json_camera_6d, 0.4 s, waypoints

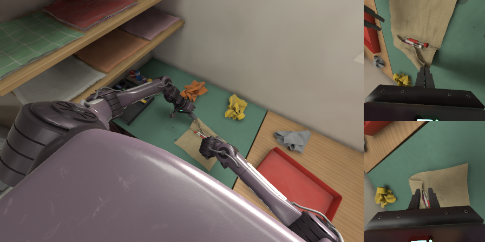R 176 143 766, 34 19 92, -70 71 11, 20. L 70 -21 862, 57 54 62, -67 -12 73, 2. Base. Head 35 59. Camera 809, 0 -51 -86
{"right": {"position": [0.176, 0.143, 0.766], "rotation": [0.631, 0.681, -0.371, -0.699, 0.707, 0.107], "gripper": 0.020}, "left": {"position": [0.070, -0.021, 0.862], "rotation": [-0.464, 0.835, -0.294, -0.674, -0.118, 0.729], "gripper": 0.002}, "base": [0.000, 0.000, 0.000], "head": [0.608, 1.037]}

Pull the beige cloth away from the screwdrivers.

{"right": {"position": [0.186, 0.144, 0.775], "rotation": [0.450, 0.798, -0.401, -0.844, 0.526, 0.100], "gripper": 0.045}, "left": {"position": [0.071, -0.021, 0.864], "rotation": [-0.466, 0.835, -0.293, -0.674, -0.120, 0.729], "gripper": 0.004}, "base": [0.000, 0.000, 0.000], "head": [0.608, 1.037]}
